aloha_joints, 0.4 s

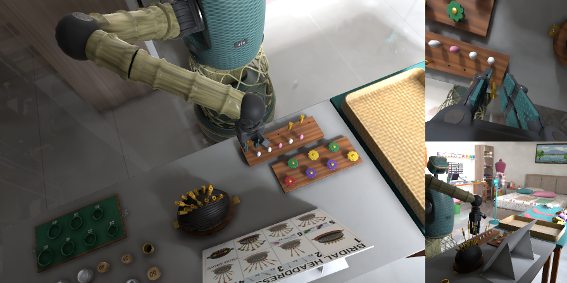R joints 139 36 43 113 -56 -68 54, 654 -162 103, -4 -1 -100, -1 -100 1, 28. Torso joints 430. Base. Camera 1040 -317 1001, -44 4 -90, 35 93 -13
[2.428, 0.624, 0.756, 1.981, -0.977, -1.186, 0.948, 0.25, 0.430, 0.000, 0.000, 0.000]

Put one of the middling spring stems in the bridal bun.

[2.428, 0.624, 0.755, 1.984, -0.978, -1.183, 0.949, 0.00, 0.430, 0.000, 0.000, 0.000]
